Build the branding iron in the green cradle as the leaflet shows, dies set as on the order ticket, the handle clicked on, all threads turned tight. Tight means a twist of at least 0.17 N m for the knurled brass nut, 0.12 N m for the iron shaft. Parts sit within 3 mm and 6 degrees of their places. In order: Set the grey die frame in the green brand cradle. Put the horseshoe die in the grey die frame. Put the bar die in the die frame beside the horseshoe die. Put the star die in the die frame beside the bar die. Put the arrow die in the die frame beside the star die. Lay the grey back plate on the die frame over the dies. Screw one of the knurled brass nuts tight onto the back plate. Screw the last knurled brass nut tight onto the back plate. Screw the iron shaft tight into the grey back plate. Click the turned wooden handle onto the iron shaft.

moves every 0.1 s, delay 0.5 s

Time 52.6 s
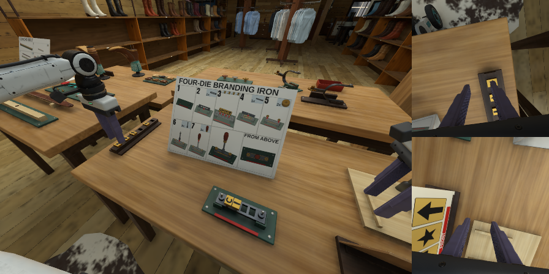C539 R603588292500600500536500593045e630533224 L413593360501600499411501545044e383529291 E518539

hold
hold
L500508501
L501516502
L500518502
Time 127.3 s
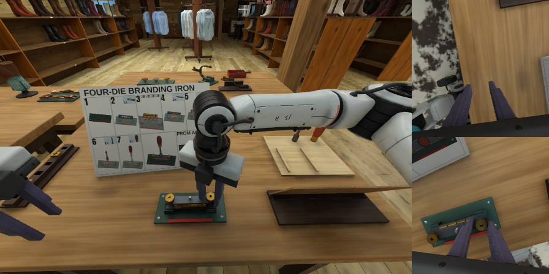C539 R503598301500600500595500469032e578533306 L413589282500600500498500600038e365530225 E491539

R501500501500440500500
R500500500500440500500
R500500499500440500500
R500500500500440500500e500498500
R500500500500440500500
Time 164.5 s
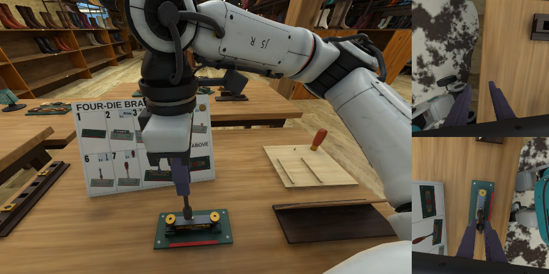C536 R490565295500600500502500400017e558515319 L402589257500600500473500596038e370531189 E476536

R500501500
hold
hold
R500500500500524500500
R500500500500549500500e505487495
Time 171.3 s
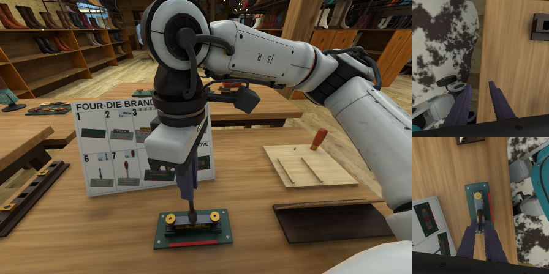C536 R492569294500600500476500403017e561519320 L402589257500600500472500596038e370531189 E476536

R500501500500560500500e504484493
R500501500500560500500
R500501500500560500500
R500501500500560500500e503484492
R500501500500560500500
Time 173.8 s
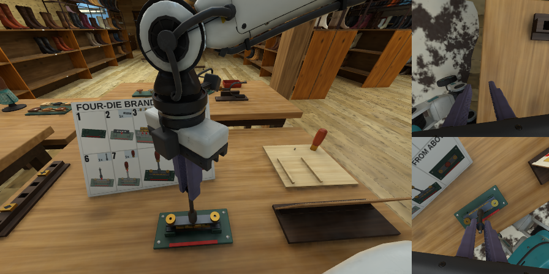C536 R492569295500600500570500429017e563477292 L402589257500600500473500596038e370531190 E476536

hold
hold
hold
R500499500500475500500
R500499500500450500500
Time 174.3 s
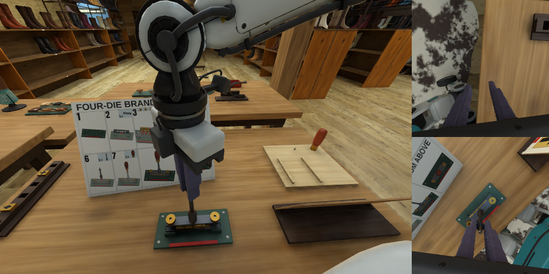C536 R492569295500600500562500421025e563477292 L402589257500600500473500596038e370531189 E476536

R500500501500441500500
R500500500500441500500
R500500500500441500500e502517517
R500500500500440500500
R500500500500440500500
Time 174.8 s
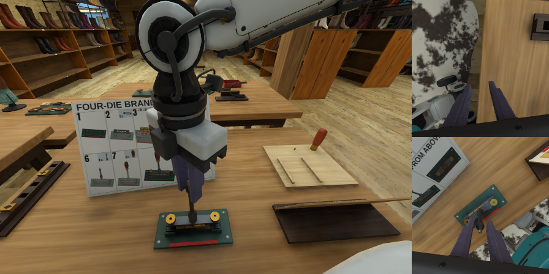C536 R492569294500600500580500440028e564479294 L402589257500600500473500596038e370531190 E476536

R500501500500440500500e501518514
R500500500500441500500
R500500500499441500500
R499500500499440500500e499516511
R500500500500440500500
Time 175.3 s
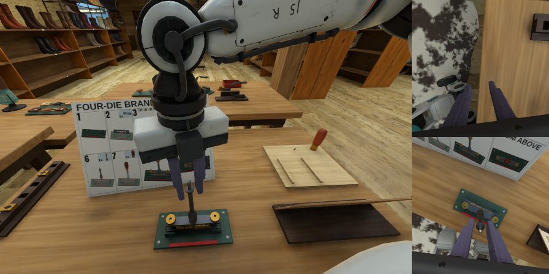C536 R492569294500600500589500545028e565489304 L402589257500600500473500596038e370531189 E476536

R500500500500440500500
R500500500500440500500e498516509
R500500500500441500500
R500500499500441500500
R500500500499440500500e497514507
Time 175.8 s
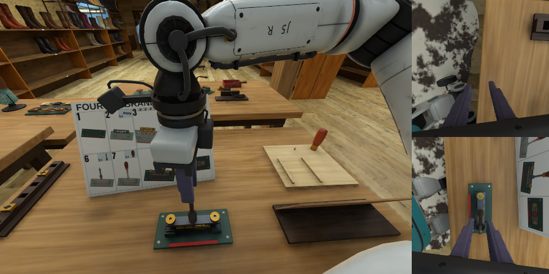C536 R492569295500600500498500600028e565499311 L402589257500600500473500596038e370531189 E476536

R500500500500440500500
R500500500500440500500
R500501500500440500500e495514505
R500500500500441500500
R500499500500441500500
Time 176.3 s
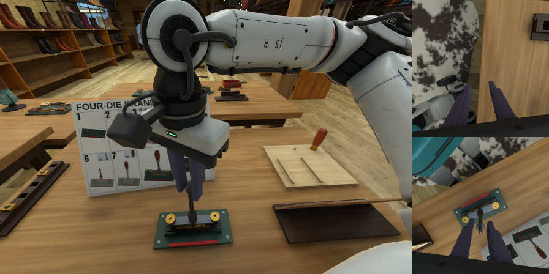C536 R492569294500600500409500542028e564508316 L402589257500600500473500596038e370531189 E476536

R500500500500440500500e495507502
R500501500500444500480e500499500
R500500500500465500500
R500500500500487500500
hold
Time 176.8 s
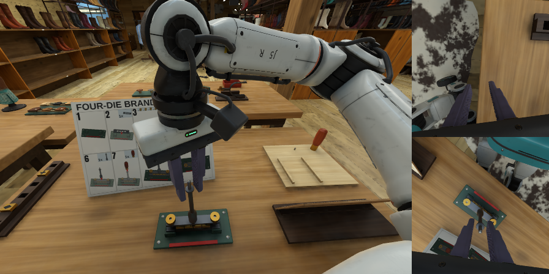C536 R492569295500600500422500437028e562515319 L402589257500600500473500596038e370531189 E476536

hold
hold
hold
hold
R500500500500525500500
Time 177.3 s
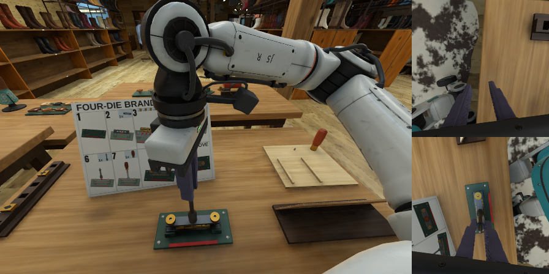C536 R492569295500600500477500403017e561518320 L402589257500600500473500596038e370531189 E476536

R500500500500550500500e504486495
R500500500500560500500
R500500500500560500500
R500500500500560499500e503484493
R500500499500560499500
R500500500500560500500
R500500500500560500500e503484492
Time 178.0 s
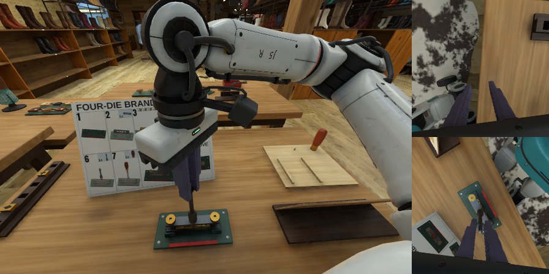C536 R492569295500600500435500424017e562515319 L402589257500600500473500596038e370531189 E476536

R500500500500560500500
R500500499500560500500
R500500500500560500500e502483490
R500500500500560499500
R500500500500560499500
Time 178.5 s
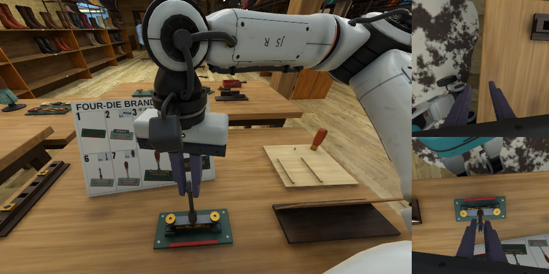C536 R492569295500600500403500526017e564507316 L402589257500600500472500596038e370531189 E476536

R500500500500560500500e501482487
R500500500500560500500
R500500500500559500500
R500500500500559500500e498481484
R500500500500560499500
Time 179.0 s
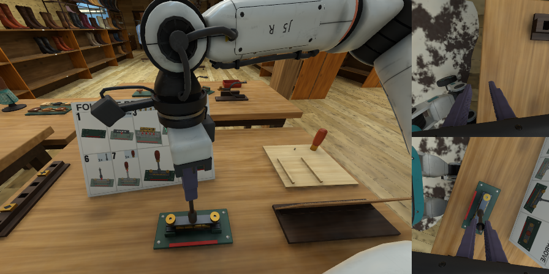C536 R492569295500600500482500598017e565498311 L402589257500600500473500596038e370531190 E476536

R500500500500560499500
R500500500501560499500
R500500500501560499500e494478477
R500500500500560499500
R500500500500560499500e495487484
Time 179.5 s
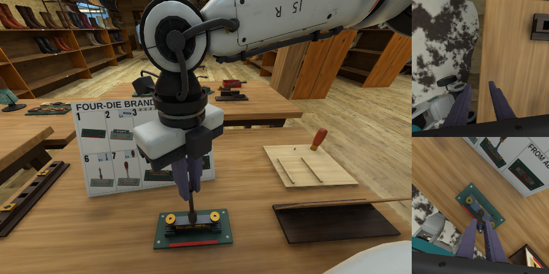C536 R492569294499600499573501568017e566489304 L402589257500600500473500596038e370531189 E476536

R500500500500556499511
R500500500500535500500
hold
hold
hold
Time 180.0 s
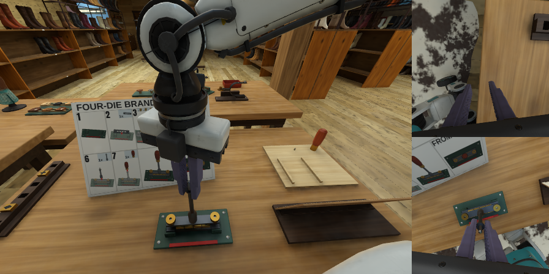C536 R492569295500600500588500453017e564478293 L402589257500600500473500596038e370531190 E476536

hold
hold
hold
R500500500500476500500e505516522
R500500500500451500500
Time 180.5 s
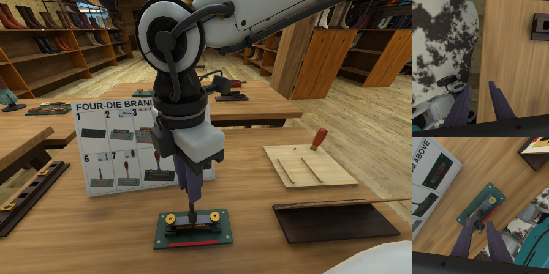C536 R492569294500600500561500421028e562475289 L402589257500600500473500596038e370531189 E476536

R500501501500442500500
R500500500500441500500
R500500500500441500500
R500501500500441500500
R500501500500441500500e501517514
R500500500500441500500
R500500500500441500500
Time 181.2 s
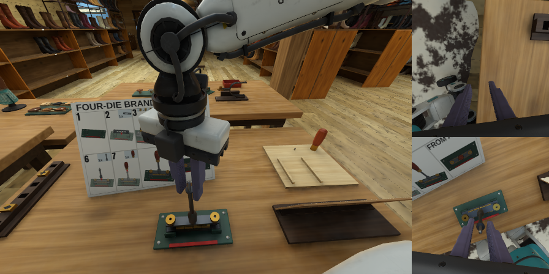C536 R492569294500600500594500467028e564483298 L402589257500600500473500596038e370531189 E476536

R500500500500440500500e500517512
R500500500500440500500
R500500499500441500500
R500501500499441500500e498515509
R500501500499441500500
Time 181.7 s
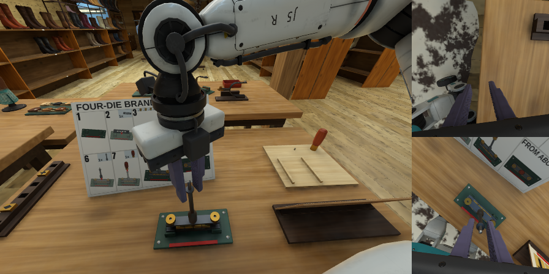C536 R492569295500600500579500561028e565493307 L402589257500600500473500596038e370531189 E476536

R500500500500441500500e499509505
R500500500500441500500
R500500500500441500500
R500501500500441500500e497514507
R500500500500440500500
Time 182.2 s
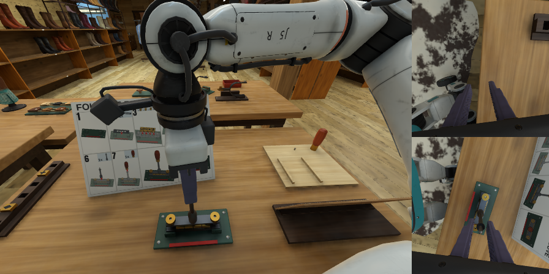C536 R492569294500600500469500595028e565502313 L402589257500600500473500596038e370531189 E476536

R500500500500440500500
R500500500500441500500e496513505
R500500500500441500500
R500500500500441500500
R500501500500445500480e496512504
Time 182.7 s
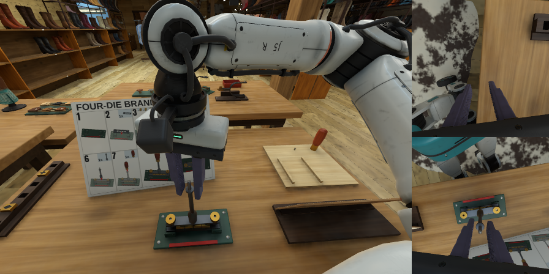C536 R492569294500600500401500515028e563509317 L402589257500600500473500596038e370531189 E476536

R500500500500465500500
hold
hold
R500500500500500500500
hold
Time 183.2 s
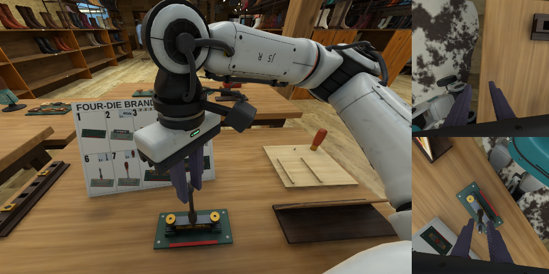C536 R492569295500600500443500418028e561518320 L402589257500600500473500596038e370531189 E476536

hold
R500500500500525500500
R500500500500549500500
R500500500500558500500e504486495
R500500500500559500500
R500500500500560500500e504485494
R500500500500560499500
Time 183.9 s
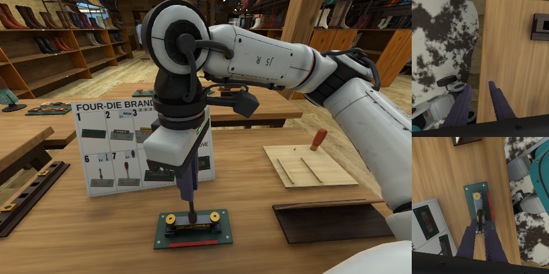C536 R492570295500600500471500404017e561519321 L402589257500600500473500596038e370531189 E476536

R500500500500559499500e503484493
R500501500500559500500
R500501500500559500500
R500501500500559500500e503483492
R500501500500559500500
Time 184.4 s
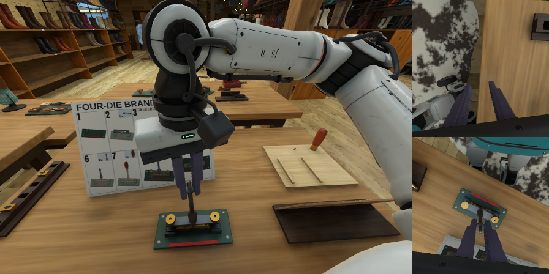C536 R492569295500600500403500475017e563512318 L402589257500600500473500596038e370531189 E476536

R500501500500559500500
R500501500500559500500e501484490
R500501500500560499500
R500501500500560499500
R500501500500559500500e500482487
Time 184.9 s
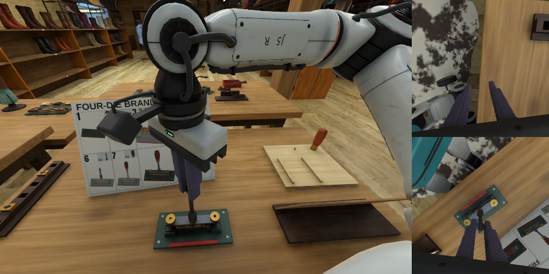C536 R492569295500600500434500575017e564504314 L402589257500600500472500596038e370531189 E476536

R500501500500559500500
R500501500500559500500
R500501500500559500500e498481483
R500501500500559499500
R500501500500559499500
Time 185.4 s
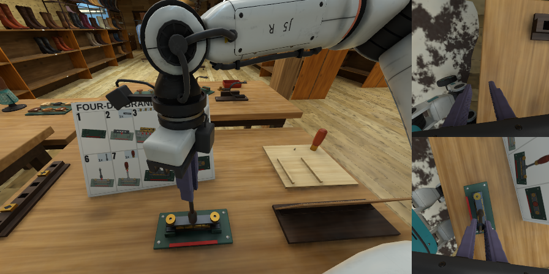C536 R492570295500600500539500592017e565496309 L402589257500600500473500596038e370531189 E476536

R500501500500559499500
R500501500501559499500
R500501500501555499511e492480476
R500501500500534500500
R500501500500512500500
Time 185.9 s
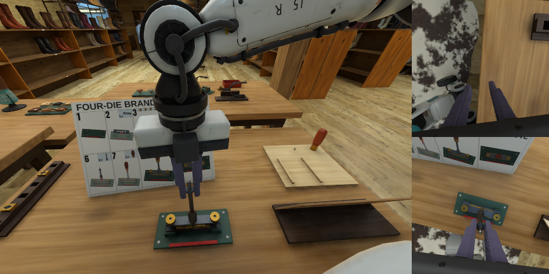C536 R492570295500600499600500507017e565486301 L402589257500600500472500596038e370531190 E476536

hold
hold
hold
R500499500500500500500
hold
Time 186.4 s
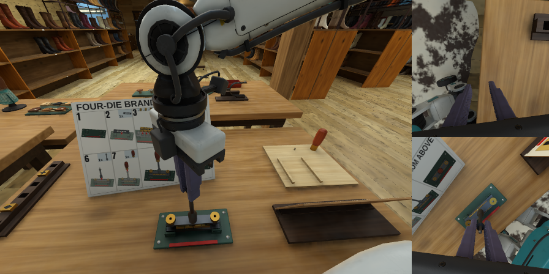C536 R492570295500600500563500422017e563477291 L402589257500600500473500596038e370531190 E476536

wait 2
R500500500500475500500
R500500500500450500500
R500501500500441500500
R500501500500440500500
R500500500500440500500e503518518
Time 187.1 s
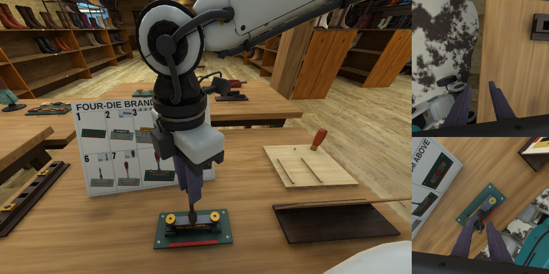C536 R492570294500600500562500421028e563476291 L402589257500600500473500596038e370531189 E476536

R500500500500440500500
R500500500500440500500
R500500500500440500500e501518515
R500500500500441500500
R500501500500441500500
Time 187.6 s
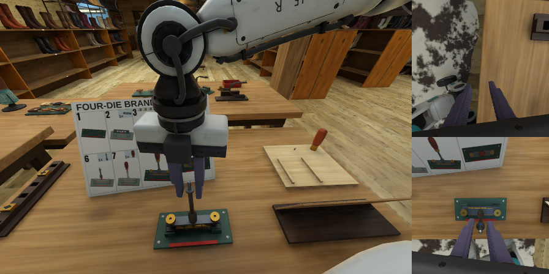C536 R492570294500600500600500491028e565485300 L402589257500600500473500596038e370531189 E476536

R500501500500440500500e499516511
R500500500500440500500
R500500500500440500500
R500500500500440500500e498516509
R500500500500440500500
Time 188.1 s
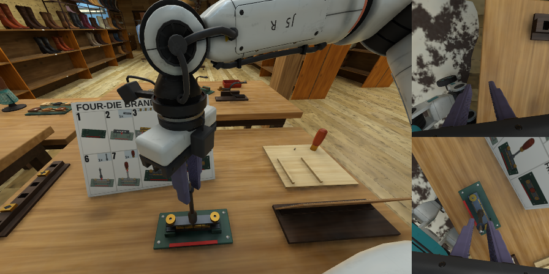C536 R492570294500600500552500586028e565494308 L402589257500600500473500596038e370531189 E476536

R500500500500440500500
R500500500500440499500e496514507
R500500500500441500500
R500500499500441500500
R500501500500440500500e496513505
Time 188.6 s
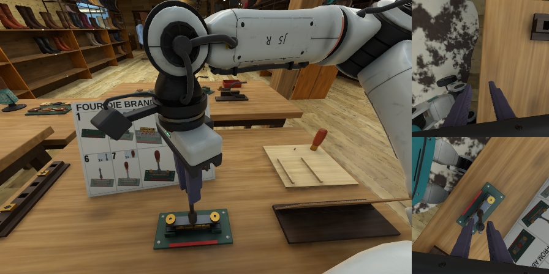C536 R492570294500600500436499577028e565504314 L402589257500600500473500596038e370531189 E476536

R500501500500440500500
R500500500500444500480
R500500500500465500500
R500500500500487499500
hold
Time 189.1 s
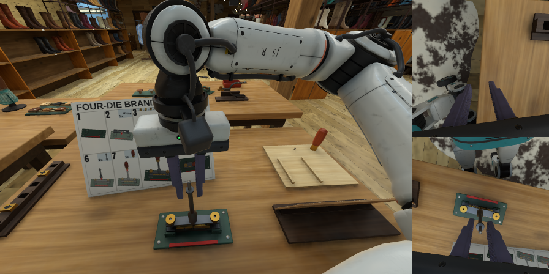C536 R492570294499600500401500487028e563512318 L402589257500600500473500596038e370531189 E476536

hold
hold
hold
hold
R500500500501525500500e503490497
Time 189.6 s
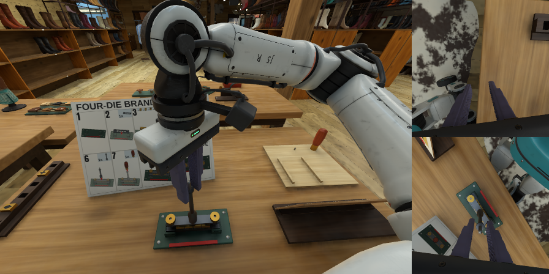C536 R492570294500600500438500422026e561518320 L402589257500600500472500596038e370531189 E476536

R500500500501549500500
R500500500500558500500
R500500500500558500500e504486494
R500500500500558500500
R500500500500559500500
R500500500500559500500e503484493
R500500500500558500500
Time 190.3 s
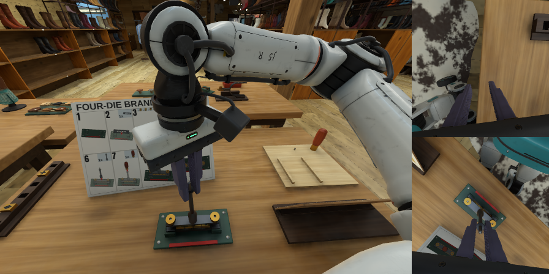C536 R492570294500600500420500440017e562514319 L402589257500600500473500596038e370531189 E476536

R500500500500558500500
R500500500500559499500e501483491
R500500500500559499500
R500500500500558500500
R500500500500558500500e502483489
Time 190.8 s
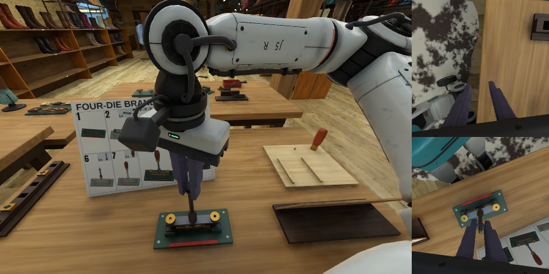C536 R492570295500600500415500553017e564507316 L402589257500600500472500596038e370531189 E476536

R500500500500559500500
R500500500500559500500
R500500500500558500500e499482486
R500500500500558500500
R500500500500559499500
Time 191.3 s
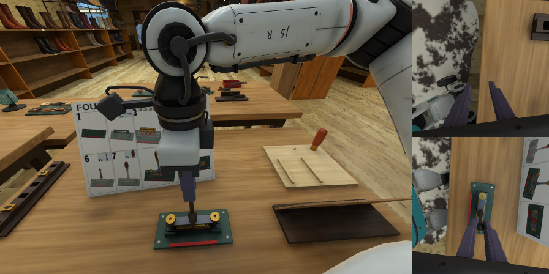C536 R492570295500600500508500600017e565499311 L402589257500600500473500596038e370531189 E476536

R500500500500559499500
R500500500501556499500e496480480
R500500500501542500500
R500500500500527500500
R500500500499513500500
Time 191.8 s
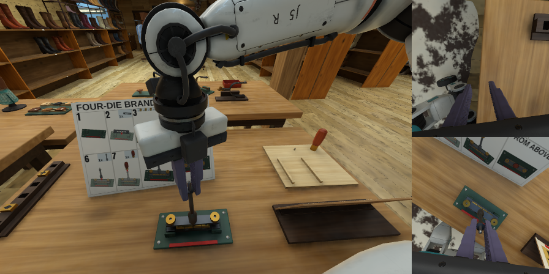C536 R492570295499600500592501539017e566489304 L402589257500600500473500596038e370531189 E476536

R500500500500504500500
hold
hold
R500500500500500500512
hold
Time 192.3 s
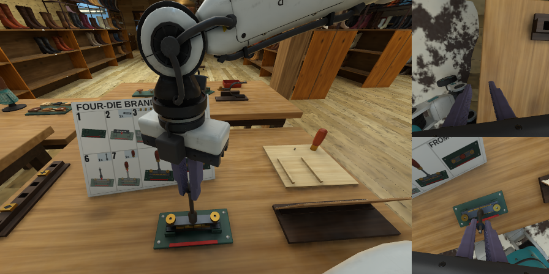C536 R492570294500600500590500457017e564481296 L402589257500600500473500596038e370531189 E476536

hold
hold
hold
hold
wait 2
R500500500500500500479
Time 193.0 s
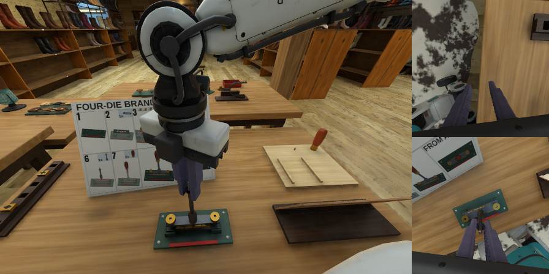C536 R492570294500600500588500453017e564481296 L402589257500600500473500596038e370531189 E476536

hold
hold
hold
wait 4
R500500500500513500500
R500500500500525500500
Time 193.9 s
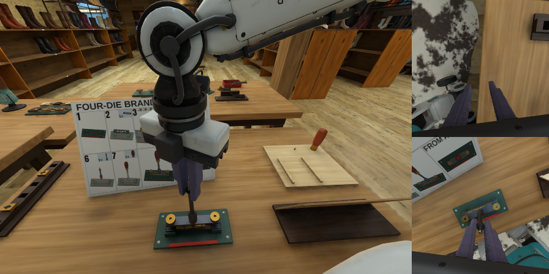C536 R492570294500600500588500453017e564481296 L402589257500600500473500596038e370531189 E476536

R500500500500530500500
R500500501500531500500
R500500500500528500500
R500500500500523500500
R500500500500514500500
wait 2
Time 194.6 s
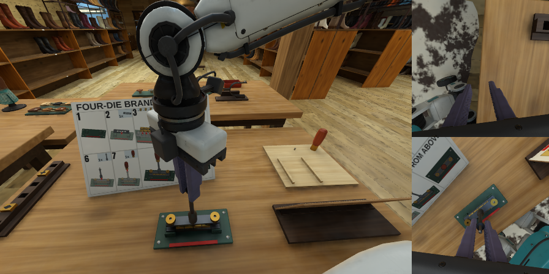C536 R492570294500600500567500426017e563478293 L402589257500600500473500596038e370531189 E476536

R500500500500501500512
hold
hold
hold
hold
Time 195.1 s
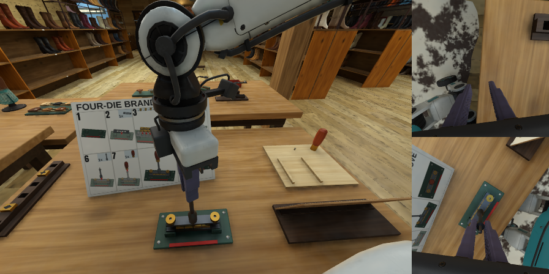C536 R492570294500600500544500410017e562476289 L402589257500600500473500596038e370531189 E476536

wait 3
R500489500
R503477501500500500525
R515473509e522502500
R530476519e536512509
R543485527499499500500e548525517
